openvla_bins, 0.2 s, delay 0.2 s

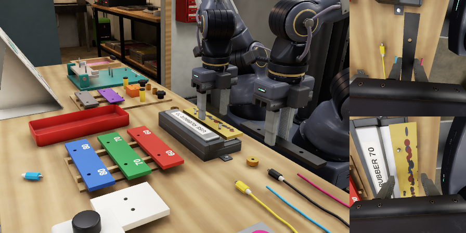R 100 -11 833, -1 92 40, 86 -20 46, 59. L 203 40 632, -1 92 40, 87 -19 46, 25. Base. Camera 1243, 1 -92 -40

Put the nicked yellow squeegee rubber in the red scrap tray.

128 131 130 128 128 128 136 128 128 128 128 128 128 0 128 128 128
